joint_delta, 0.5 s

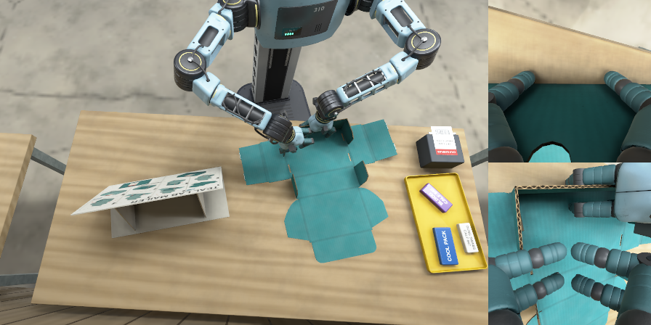R joints 99 43 -105 97 118 -61 -44, 478 -79 880, -6 47 -88, 3 88 47, 3, tips 19 -10 109, 19 9 109, -19 9 109, -19 -13 112. L joints 97 18 -111 100 92 -69 -9, 417 16 794, 2 -1 -100, 0 100 -1, 70, tips 19 43 130, 19 -43 130, -19 -40 128, -19 46 128. Torso joints 608. Base. Camera 839 -349 1857, -32 6 -95, 19 98 0

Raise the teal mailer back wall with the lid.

R463353537191506496330501t500500500i500500500m500500500r500503498 L489494496482505501487499t499500499i500501499m500493502r500494502 T498 B500500500
